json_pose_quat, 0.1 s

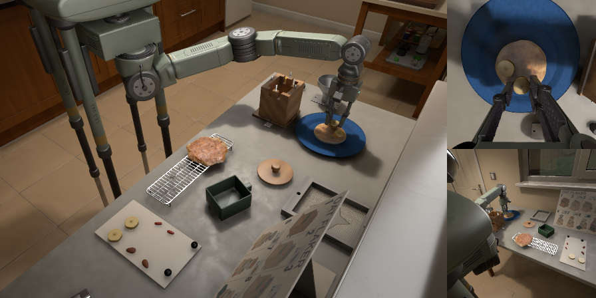R 720 421 48, 0 -1 -100, -98 -21 0, 30. Base. Camera 1089 -464 711, -53 52 -67, 69 72 1
{"arm": {"position": [0.720, 0.421, 0.048], "rotation": [0.004, 0.777, -0.629, 0.004], "gripper": 0.030}, "base": [0.000, 0.000, 0.000]}

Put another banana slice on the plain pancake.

{"arm": {"position": [0.721, 0.422, 0.037], "rotation": [0.000, 0.777, -0.630, 0.001], "gripper": 0.045}}
